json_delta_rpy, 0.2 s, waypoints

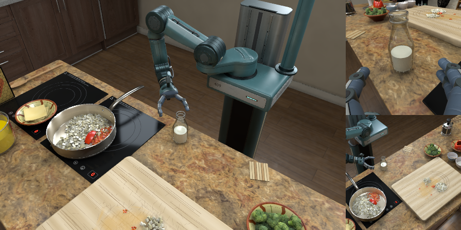R 338 -134 77, 60 75 -28, 78 -62 0, 96, tips 0 -56 122, 10 55 123, -10 55 123. Camera 1023 397 816, -59 -46 -66, -61 79 0

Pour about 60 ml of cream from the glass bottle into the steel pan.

{"arm": {"position": {"x": 2.2, "y": 2.8, "z": -9.6}, "rotation": {"roll": 0.7, "pitch": -0.6, "yaw": 0.9}, "thumb": {"thumb_x": 0.0, "thumb_y": 0.1, "thumb_z": 0.0}, "index": {"index_x": 0.0, "index_y": -0.1, "index_z": 0.3}, "middle": {"middle_x": 0.0, "middle_y": 0.4, "middle_z": 0.8}}}
